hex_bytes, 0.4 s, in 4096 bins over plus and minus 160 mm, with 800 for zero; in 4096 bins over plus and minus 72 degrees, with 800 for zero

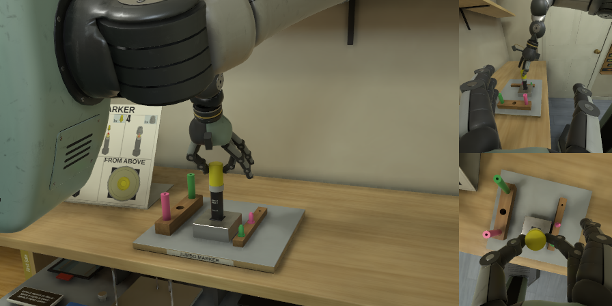R -42 337 987, 5 92 39, 100 -3 -7, 25, tips 0 -22 144, 23 79 144, 0 21 146, -23 77 145. L -365 208 996, 96 7 -26, -27 13 -95, 126, tips 0 76 145, 23 -74 147, 0 -74 147, -23 -74 147. Camera 519, -1 29 96, 100 3 0

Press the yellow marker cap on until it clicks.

8008008007F97FE80CC878006C187F8008098048009DF8F8800800800800800800800800800000800800800800800800800800800800800800
